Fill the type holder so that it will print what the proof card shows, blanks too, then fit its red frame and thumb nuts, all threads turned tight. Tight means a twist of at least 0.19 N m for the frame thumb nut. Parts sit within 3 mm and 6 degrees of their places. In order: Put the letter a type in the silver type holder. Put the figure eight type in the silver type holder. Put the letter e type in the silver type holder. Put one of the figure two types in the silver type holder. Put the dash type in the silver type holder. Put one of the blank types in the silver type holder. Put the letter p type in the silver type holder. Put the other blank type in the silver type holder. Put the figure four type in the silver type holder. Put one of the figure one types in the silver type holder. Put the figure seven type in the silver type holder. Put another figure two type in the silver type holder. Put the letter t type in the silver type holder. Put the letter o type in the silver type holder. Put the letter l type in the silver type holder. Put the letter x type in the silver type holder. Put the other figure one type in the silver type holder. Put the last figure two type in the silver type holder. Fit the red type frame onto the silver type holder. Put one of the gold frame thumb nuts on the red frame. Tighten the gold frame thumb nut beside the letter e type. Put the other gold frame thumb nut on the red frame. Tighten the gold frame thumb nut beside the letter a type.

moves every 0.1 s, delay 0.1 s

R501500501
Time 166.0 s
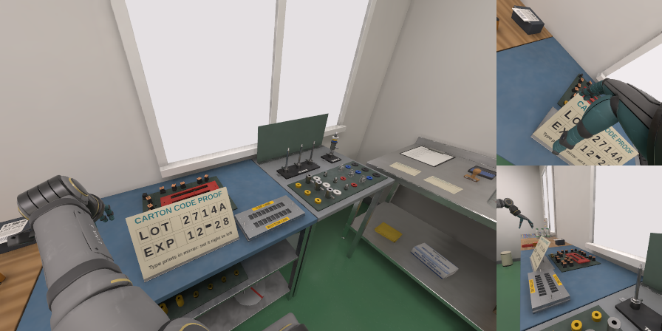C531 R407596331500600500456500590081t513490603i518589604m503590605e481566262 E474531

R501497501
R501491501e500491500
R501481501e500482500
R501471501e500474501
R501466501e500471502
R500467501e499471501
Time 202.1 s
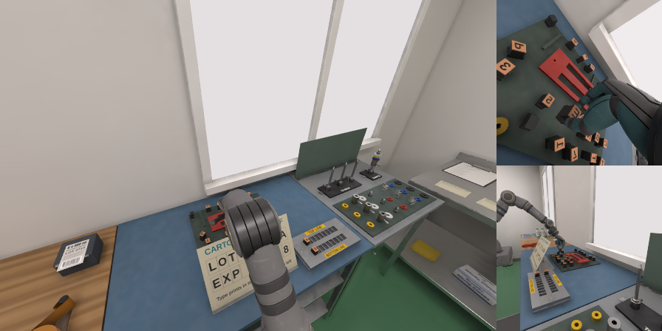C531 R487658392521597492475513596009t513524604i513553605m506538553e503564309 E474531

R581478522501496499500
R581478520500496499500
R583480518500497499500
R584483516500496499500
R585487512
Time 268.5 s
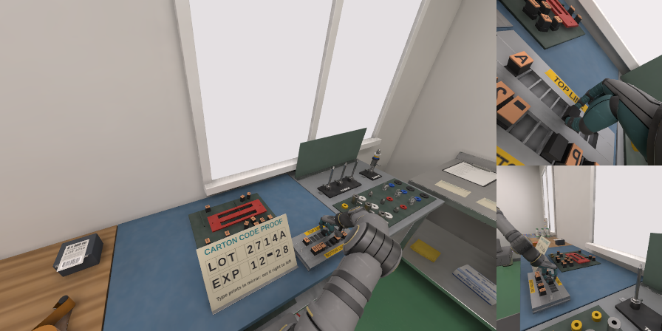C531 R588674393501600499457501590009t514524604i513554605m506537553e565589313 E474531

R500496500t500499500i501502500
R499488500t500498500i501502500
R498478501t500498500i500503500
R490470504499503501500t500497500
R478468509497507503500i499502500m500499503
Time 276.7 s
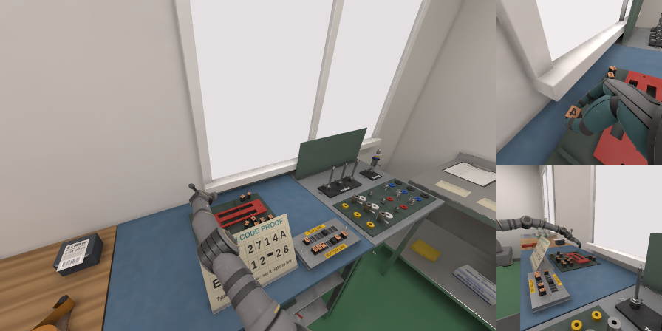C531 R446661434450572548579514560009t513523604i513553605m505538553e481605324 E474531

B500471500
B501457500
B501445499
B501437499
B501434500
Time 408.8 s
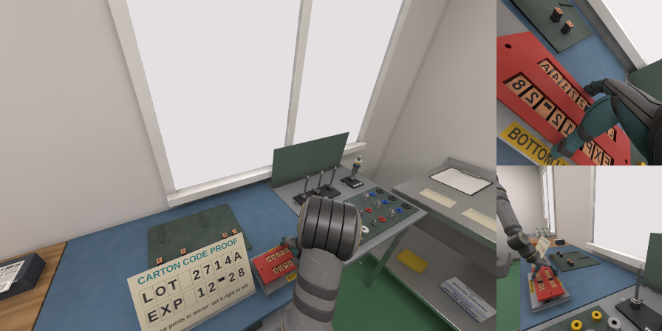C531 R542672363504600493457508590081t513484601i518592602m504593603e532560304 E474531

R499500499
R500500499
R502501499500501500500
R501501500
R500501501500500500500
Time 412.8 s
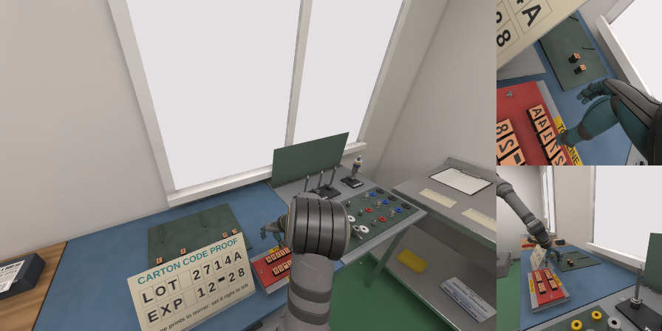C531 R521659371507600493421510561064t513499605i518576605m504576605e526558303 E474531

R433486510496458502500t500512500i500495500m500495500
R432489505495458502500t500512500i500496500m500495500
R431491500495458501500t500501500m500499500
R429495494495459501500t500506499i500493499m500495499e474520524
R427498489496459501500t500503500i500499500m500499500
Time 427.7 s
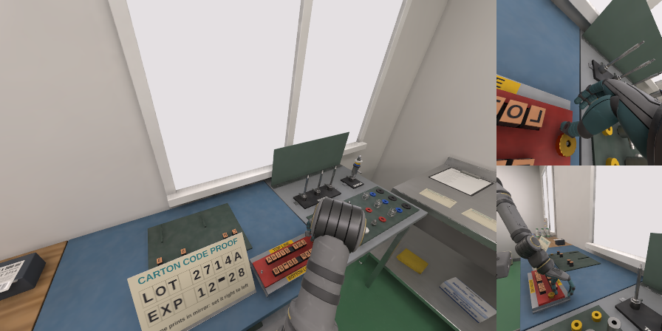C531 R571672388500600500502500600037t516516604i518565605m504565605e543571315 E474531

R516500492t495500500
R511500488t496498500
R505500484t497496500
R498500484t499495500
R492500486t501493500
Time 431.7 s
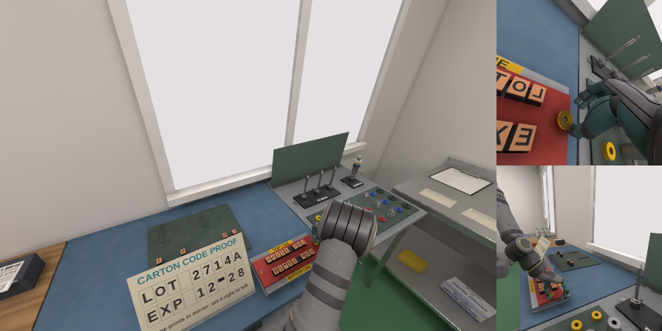C531 R574673382500600500502500600037t505516604i518565605m504565605e546569312 E474531

R488500491t508494501
Rt508498501
Rt503502500
R499500499t500504500
hold
hold
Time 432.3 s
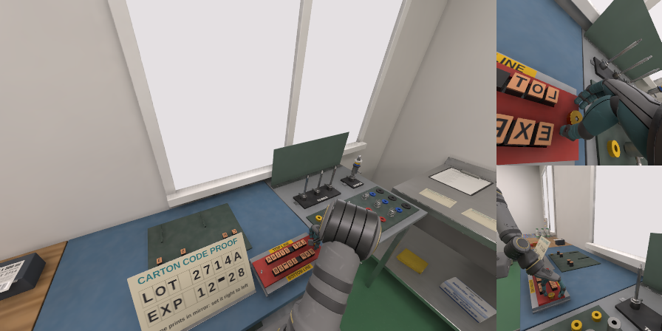C531 R571673379500600500502500600042t513511605i518565605m504565605e545567309 E474531

R503500505
R506500510
R501500512
R494500512
R489500513
R489500516t500506499
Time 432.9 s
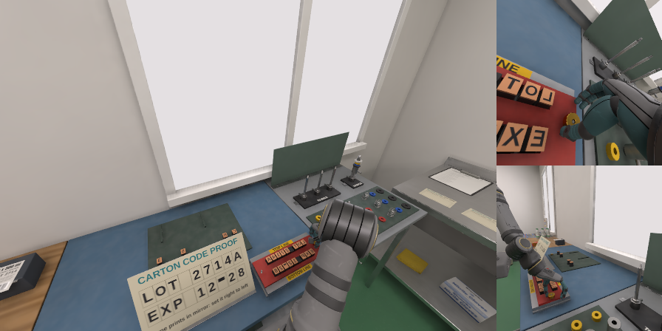C531 R572673381500600500502500600044t513508605i518565605m504565605e545568311 E474531

R494500518t501509499
R500500518t500511499
R508500516t498511499
R514500512t497509499
R517500506t496506500
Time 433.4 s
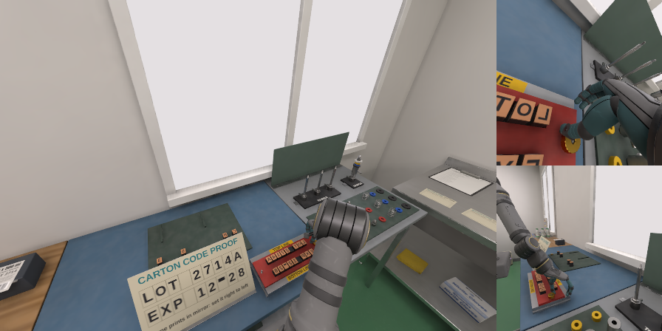C531 R570673387500600500502500600040t516513604i518565605m504565605e544570314 E474531

R518500499t495502500
R515500492t498498501
R510500488t499496500
R504500485t500494501
R498500484t501493501
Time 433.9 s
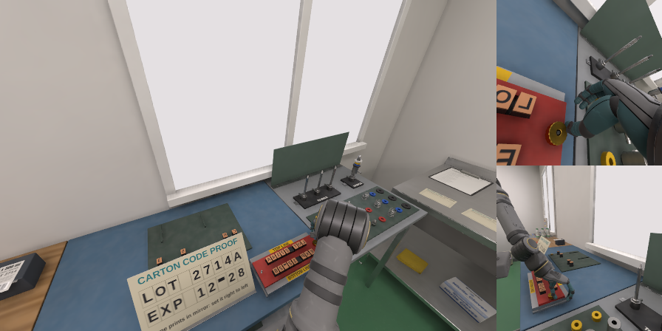C531 R576673387500600500502500600034t512519604i518565605m504565605e546572314 E474531

R491500485t501491501
R486500488t503491501
R481500494t505491500
R480500501
R482500509t509498500
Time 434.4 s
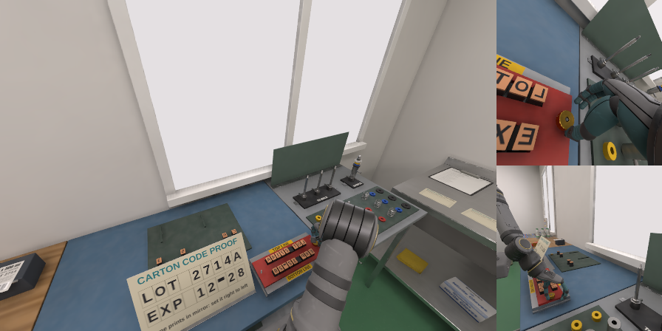C531 R574673382500600500502500600042t507511604i518565605m504565605e546569311 E474531

R486500514t508502501
R493500518t507506501
R499500518t504509500
R507500516t501509500
R512500511t499508500
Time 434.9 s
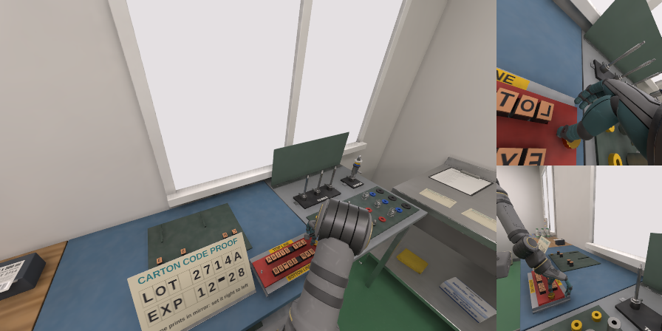C531 R570673386500600500502500600046t518507605i518565605m504565605e544570313 E474531

R516500505t497506500
R517500499t495505500
R516500492t493502500
R513500487t492500500
R506500484t493496500
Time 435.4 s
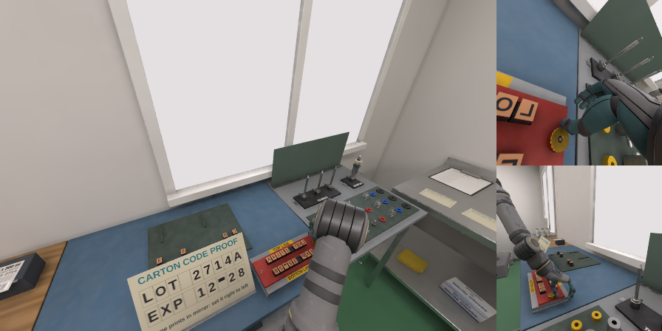C531 R574673388500600500502500600034t517519604i518565605m504565605e545572315 E474531

R499501482t495493500
R492501484t497491500
R487501486t500490501
R484500487t502490501
R484500488t506492501
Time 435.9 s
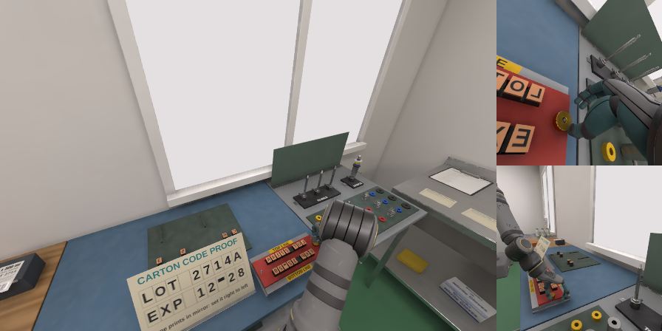C531 R575673382500600500502500600037t506516603i518565605m504565605e546570311 E474531

R488500490t508495501
Rt507498500
Rt505500500
Rt503501500
Rt501502500i500499500
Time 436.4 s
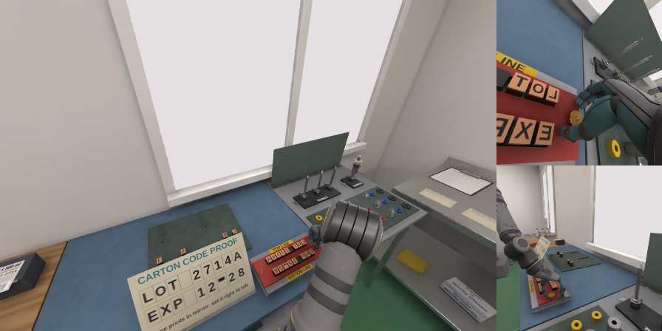C531 R571673379500600500502500600044t514508604i518565605m504565605e546567309 E474531

Rt499510500i500494500m500497500
R500500502t499518498i499490499m500495499
R503500506t500520497i499489498m500494499
R506500510t499498500i500505500m500503500
R501500512t498493500
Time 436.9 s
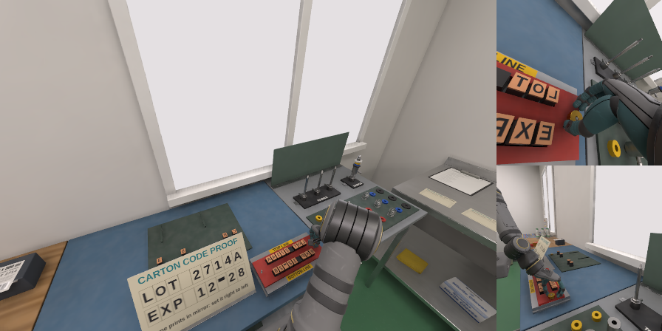C531 R571673379500600500502500600027t514519604i517555604m504560604e546567309 E474531

R498500512t497493500
Rt496498500
R498500504t496501500
Rt497504500
Rt497506500
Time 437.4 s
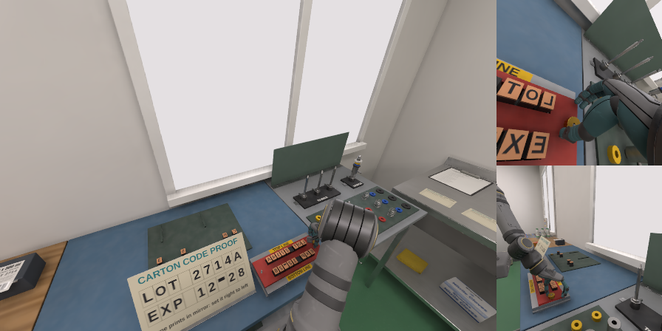C531 R571673382500600500502500600046t513507604i518565605m504566605e545569311 E474531

R500500501t498507500
Rt498508500
Rt498509500
Rt499510500
Rt499511499
Rt499511499
R501498502t499512499
R501494502t499512499
R501489502t499512499
R500485503500500500500t499513499
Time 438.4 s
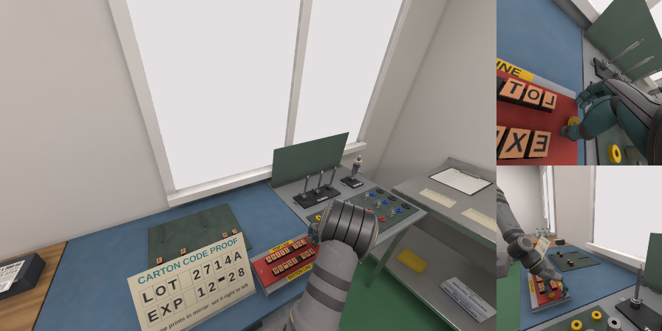C531 R571673382500600500502500600043t512510605i518565605m504566605e545568311 E474531

R500486503
Rt498512498
Rt499504499
Rt501494500
Rt501491501
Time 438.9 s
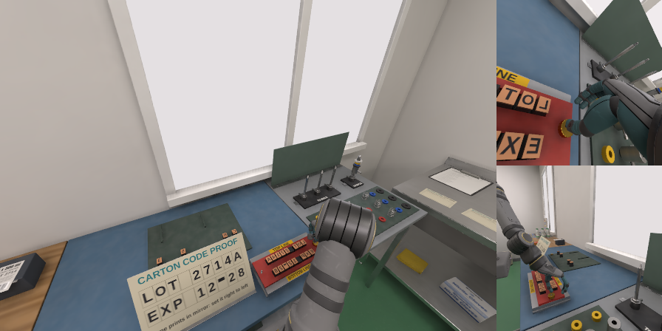C531 R571669382500600500502500600031t512522603i518565605m504566605e543566310 E474531

hold
R500500499
R503501494
R506502487
R506506486
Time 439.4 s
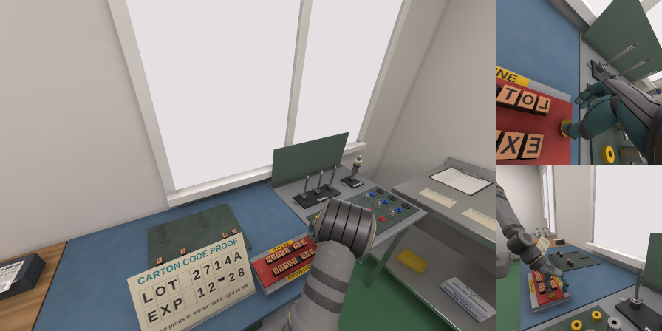C531 R571669382500600500502500600039t513514604i518565605m504566605e543566309 E474531

R504511490500498500500t500503500i500498500m500499500
R501512496500488500500t500504500i500496500m500496500
R500511499500474500500
R500505500500455500500i500500501m499500500
R500501499500440500500t500508499i500497500m500499500
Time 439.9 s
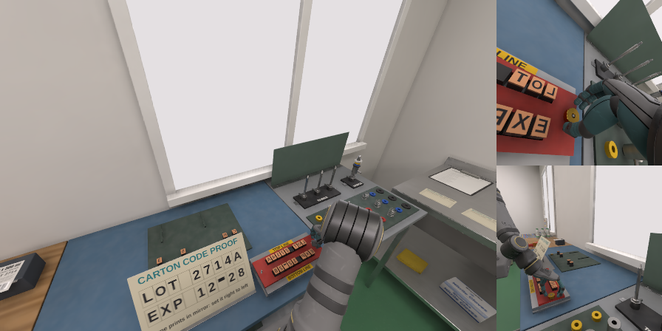C531 R572672378500600500493500600034t513517604i518562605m504563605e546568309 E474531

R501498498500431500500t500501500i500500501m500500501
R501498497500426500500t500507499i500495499m500497500
R502499498499425500500t499499500i500499500m500498500
R502500498499424500500t499499500i500500499
R501501498499424500500i500502500
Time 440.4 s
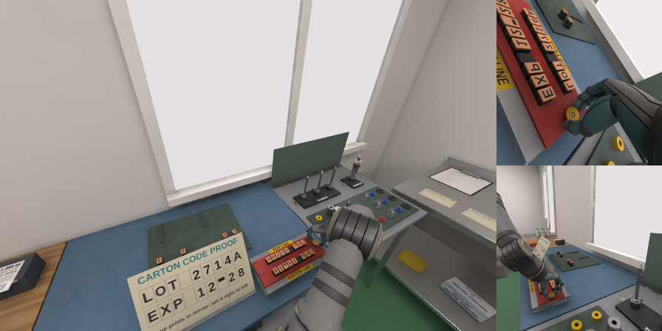C531 R572672378500600501419500559028t513520604i518559605m504561605e554580316 E474531

R501502498499426500500
R501503499499435500500
R501503500499447500500
R500502500500465500500
hold
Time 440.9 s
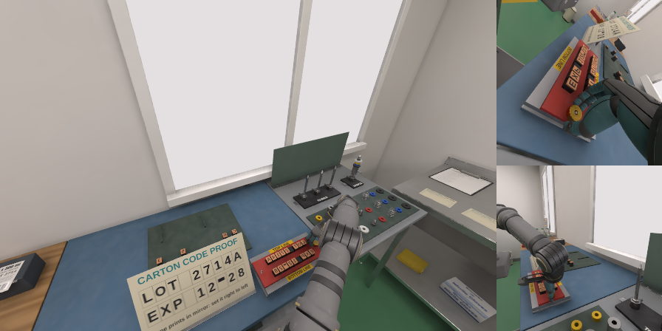C531 R573673377500600500404500471031t513518604i518561605m504561605e556601327 E474531

hold
hold
Ri500500501
hold
Rt500501500i500499501m500499501
Rt500504500i500498500m500499500
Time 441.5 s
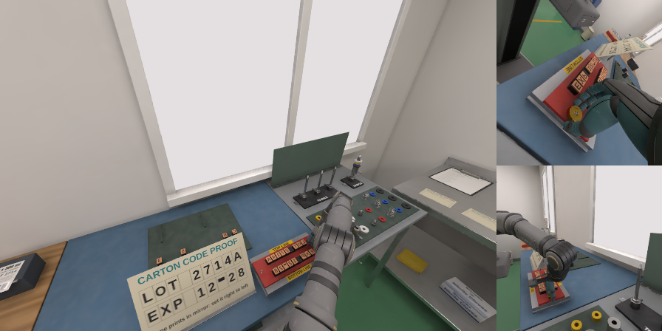C531 R573673377499600500411499455031t513518604i517560605m504561605e555605328 E474531

R499502500t501510499i500495499m500497500
Rt501515497i500491498m500495499
Rt501518495i500487497m500493498
hold
R499501500500502499500t501517495i500490498m500495499
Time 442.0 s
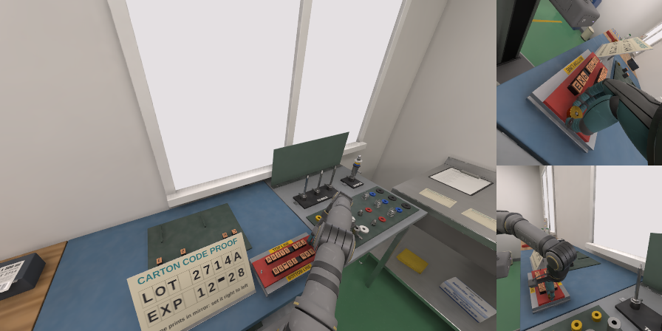C531 R573673377500600500411500455019t513524604i517555604m504556604e555605328 E474531

R499501500500513499500i500491497
R498501500500527500500t501517494
R498501501500546500500m500497499e505463484
R498501501500561500500
R497501502500571500500
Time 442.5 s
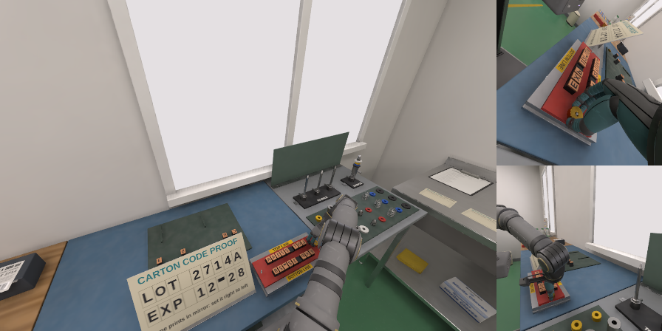C531 R573673377500600500402500480018t512524604i518553604m503555604e556600326 E474531

R497501502500576500500
R498500502500578500500t504518494i499493498
R498500502500579500500
R499500503500579501500t512519495
R498500501500578501500t515520495i498493499m500497500
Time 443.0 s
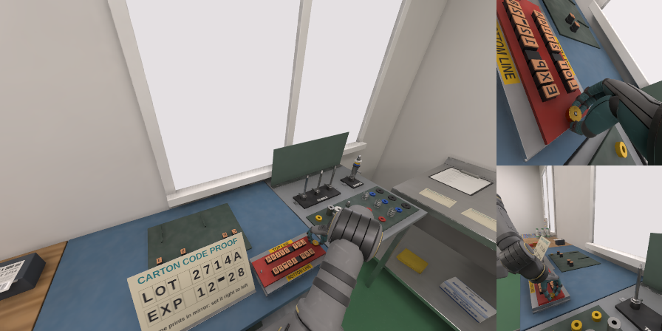C531 R572673378500600501428500569017t503524603i518553604m503553604e554580316 E474531

R498500499500569501500t518518496m500498500e477469481
R496500497499556501500t512513497i499494499
R495500497499526501500t510507498i500498499m500501500
R494499498499496501500t509499501i500503500m500506501
R495498498499465500500t509491502i500508501m500510502
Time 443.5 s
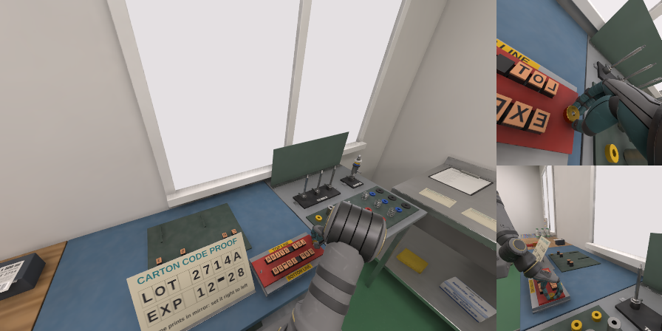C531 R573673378500600501491499600012t503527602i517552604m503551604e547569309 E474531

R495496498499445500500t509490502i501509501
R497496497499433500500t511493501
R500497496499428500500t508497500i500503500m500502500
R502499496499425500500t506499500
R502500497499424500500t501501500
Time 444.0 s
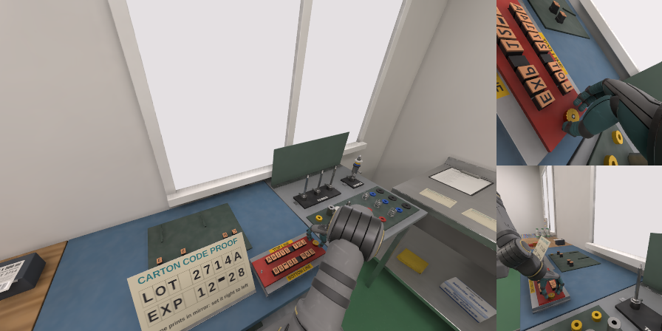C531 R572672378500600501426499567033t515516605i518561605m503561606e553576314 E474531

R502501498499424500500t498501500
R502501498499426500500t497503500i500498500m500497500
R502502499499435500500t498505500i500495500m500495500
R501503500499447500500t499505500m500495500
R500503500499466500500t499505500i500495500m500496500
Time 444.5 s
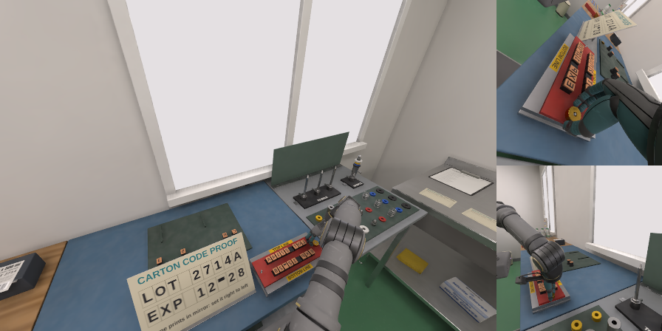C531 R573673377500600500403500477027t513519605i517559605m503558605e557597325 E474531

R500502500500482499500t499501500i500499500m500499500
R500501500500493499500t500506498i500497499m500498499
Rt501513496i500493498m500497498
Rt501519494i500489497m500495498
hold
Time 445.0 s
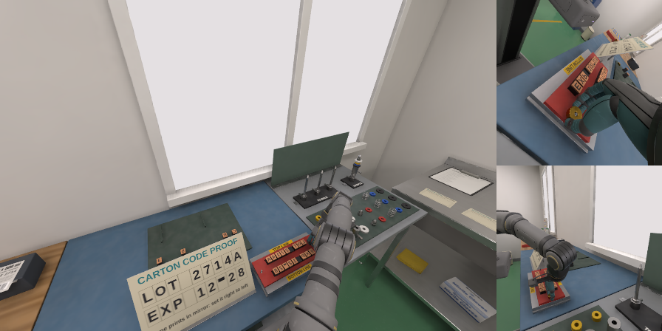C531 R573673377500600500411500455020t513522604i517555604m503554604e555604328 E474531

R499501500500502500500m500495499
R499501500500513500500
R499501500501527500500
R499501501501546500500
R498501501501561499500e505449477
R498501502500571500500t502515496i499494498
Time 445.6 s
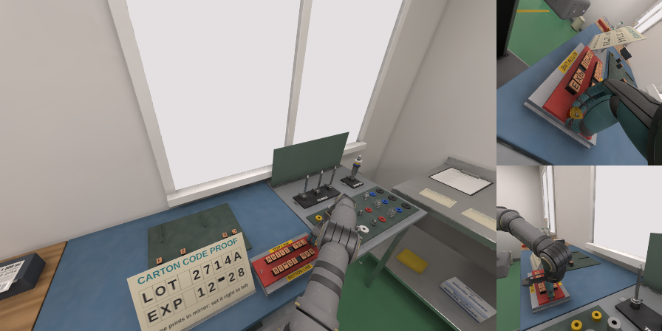C531 R573673377500600500404500473018t512523604i518553604m503554604e557600326 E474531

R498501502500576500500t502514497i499495499
R499501502500578500500t502513497i499496499m500497499
R499501502500579500500t506513496i499497499
R499501502500579501500t509512498i499498500m500499500
R499500501500578501500t509509498i500499500m500501500e476461477
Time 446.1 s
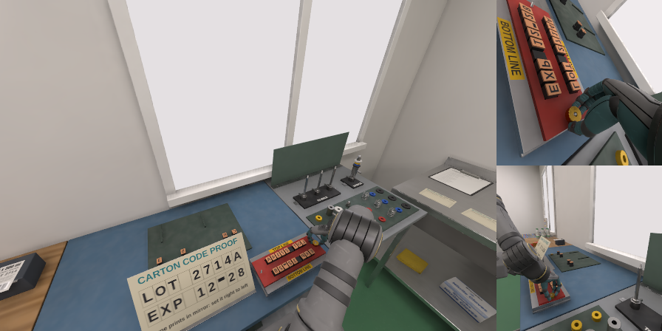C531 R572673378500600501421500561018t505522604i518552604m503552604e555580316 E474531

R498500498499569501500t511507499
R497500496499556501500t511508499i500498500m500499500
R497500496499527501500t510504501i500501501m500500501
R496499498499496501500t509499501i500505501m500505501
R496498499499465500500t509494502i500508501m500509501
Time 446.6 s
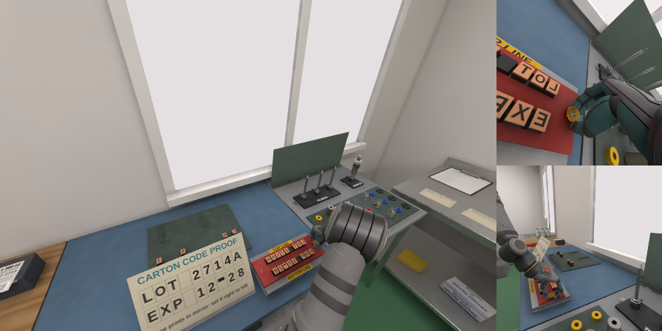C531 R573673378500600501491499600016t504524603i518553605m503552604e548569309 E474531

R497497498499444500500t508494501i500508500
R499497497499433500500t507496500i500506500
R501497496499427500500t506499500i500502500
R501498496499426500500
R502499497499425500500t500501500
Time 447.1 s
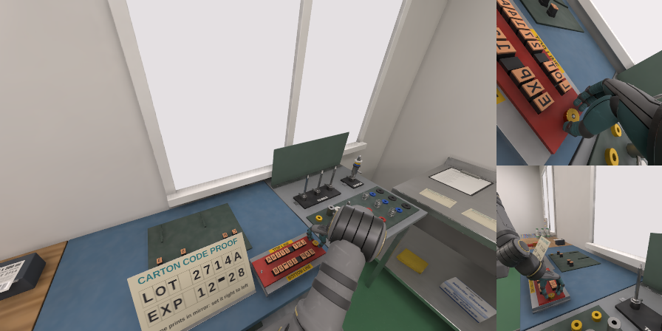C531 R572672378500600501432499574032t514517604i518561605m503561605e553576314 E474531

R502501498499425500500t498501500
R502502499499426500500t498503500i500498500m500498500
R501503499499435500500t498505500i500495500m500495500
R501503499499447500500t499505500i500495500
R500502500500465500500t500505500i500495500m500496500
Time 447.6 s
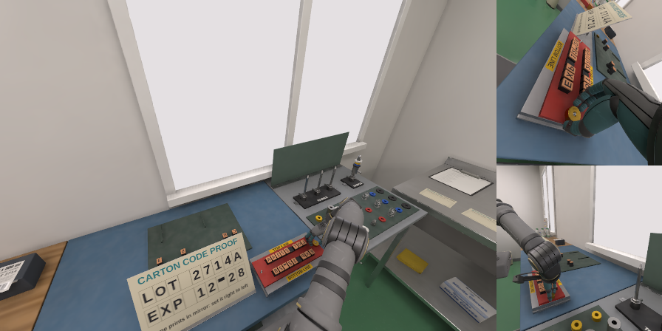C531 R572673377500600500401500484028t513519605i518560605m503559605e557597325 E474531

R500502500t500504499i500497499m500499499
Rt501510497i500494498m500498499
Rt501517495i500490497m500496498
Rt501518494i500490497
Ri499490497m501495498
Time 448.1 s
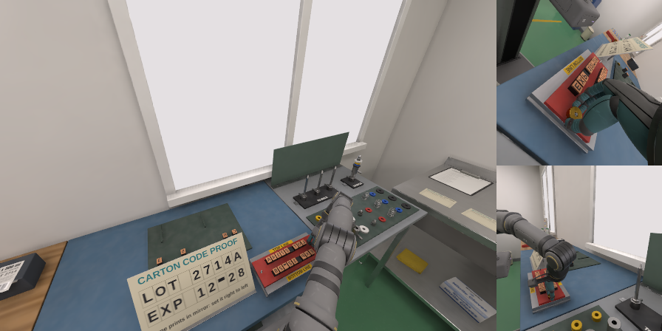C531 R573673377499600500411499455020t513523604i518555604m503555604e556605328 E474531

R499501501500502499500t501518494i499490497
R499501501500513499500
R499501501500527499500m500495499
R498501501501546500500
R498501501501561500500e504450477
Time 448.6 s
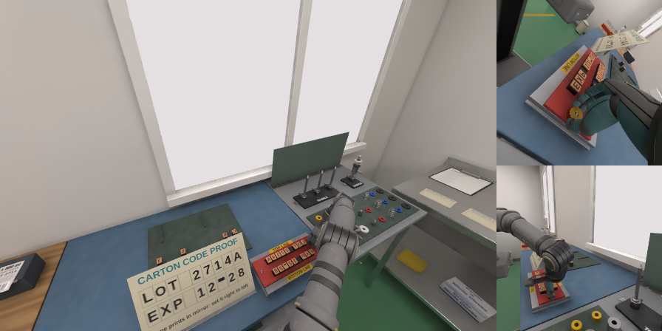C531 R573673377500600500406500467018t512523604i518554604m504555604e556603327 E474531

R498501502501571500500t504517495
R498501502500576500500
R498501502500578500500t504517495i500492498m500496499
R498501502500579501500t506516495i499493498m500497499
R499500501500580501500t510515496i499495499m500499499
